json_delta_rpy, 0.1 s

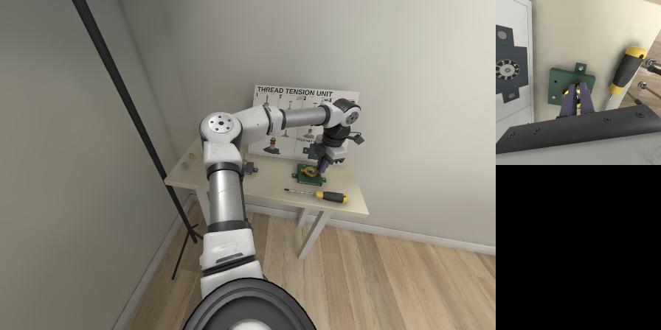R 719 -265 59, 0 0 -100, -97 -25 0, 8. Base. Head 1 42. Camera 253 2 496, 74 2 -67, 2 -100 0

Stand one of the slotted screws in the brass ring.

{"arm": {"position": {"x": 0.0, "y": 0.0, "z": -1.1}, "grip": 0.00}}
